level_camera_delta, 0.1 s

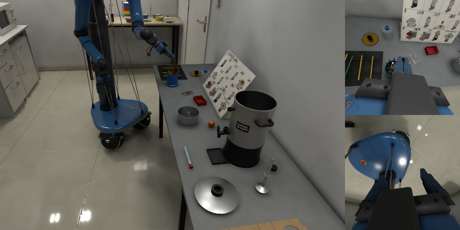R -511 884 1644, -11 99 11, -65 2 -76, 94. L 18 545 1501, 77 64 0, -1 1 -100, 5. Base. Camera 1520, 2 56 83, 100 -3 0

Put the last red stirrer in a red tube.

R500500500 L500533500500500500495 B500500500
